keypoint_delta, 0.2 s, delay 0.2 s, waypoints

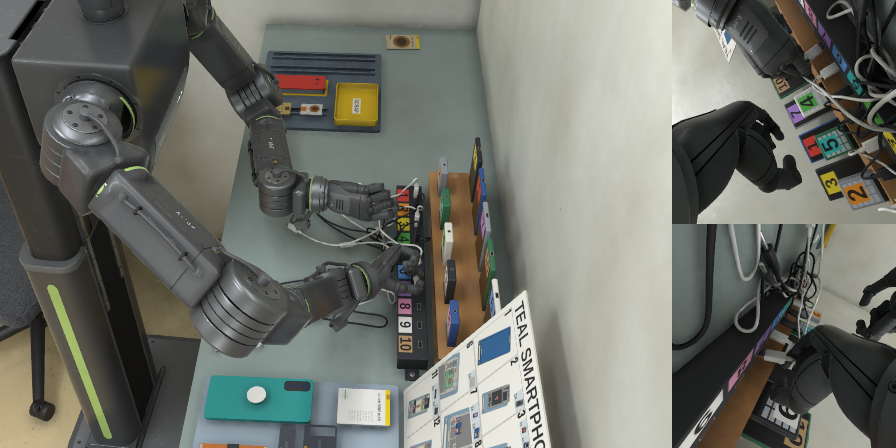R 157 1043 906, 94 34 -4, 4 0 100, 3, tips 14 29 91, 15 51 92, 5 37 65, -8 34 56, -18 33 50. L 102 970 1032, 85 14 51, -53 18 83, 13, tips 14 -22 90, 14 -57 91, 5 -36 62, -8 -34 56, -18 -33 50. Base. Camera 1109, 0 71 71, 100 0 0

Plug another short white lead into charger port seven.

R500500501501500504501500495t501503500i501494499m500500498r500500500l500500499 L500500500498501504503499497t499501500i500499500m500499500r500500500l501500500 B500501500
